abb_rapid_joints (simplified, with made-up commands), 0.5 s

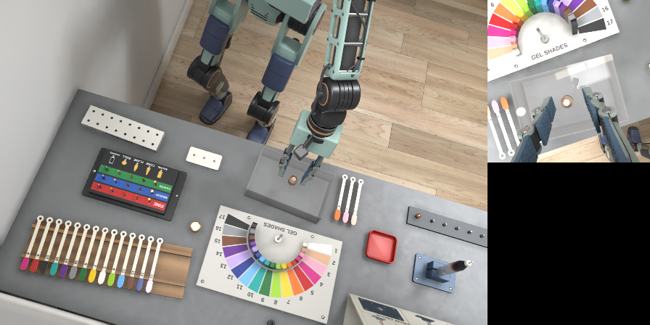R joints -52 40 -13 99 0 29 32, 478 356 121, 26 4 -97, 20 -98 1, 46. Torso joints 395. Base. Camera 942 356 1161, -37 -10 -92, -53 84 11
MoveAbsJ [-52.4,39.5,-13.2,99.4,-0.3,29.4,31.9], v10, fine, tool0;
g_MoveTo 46.3;
Set_torso [395.5];
Set_base [0.0,0.0,0.0];

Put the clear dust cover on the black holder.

MoveAbsJ [-52.9,42.5,-12.9,99.4,0.0,26.5,32.8], v60, fine, tool0;
Set_base [-0.1,0.0,0.0];
